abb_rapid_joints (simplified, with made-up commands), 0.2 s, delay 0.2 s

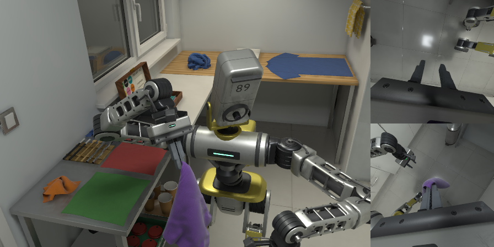R joints 124 31 -67 92 112 -98 26, 394 -57 455, 34 37 -87, 74 -67 0, 2. L joints 86 51 -77 103 94 -95 -38, 442 211 146, 0 -11 -99, -100 1 0, 36. Torso joints 357. Base. Camera 1047 201 959, -83 -30 -48, -31 95 -5
T_ROB_R: MoveAbsJ [123.6,30.6,-67.3,92.2,111.6,-98.0,26.2], v10, fine, tool0;
T_ROB_R: g_MoveTo 2.1;
T_ROB_L: MoveAbsJ [86.4,51.4,-77.2,103.1,94.0,-95.4,-38.4], v10, fine, tool0;
T_ROB_L: g_MoveTo 36.1;
Set_torso [357.3];
Set_base [0.0,0.0,0.0];

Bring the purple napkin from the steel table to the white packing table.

T_ROB_R: MoveAbsJ [123.5,30.7,-67.3,92.2,111.6,-98.0,26.1], v30, fine, tool0;
T_ROB_R: g_MoveTo 0.0;
T_ROB_L: MoveAbsJ [86.4,51.1,-77.3,102.9,93.9,-95.5,-38.3], v30, fine, tool0;
Set_base [-3.1,-0.1,2.7];
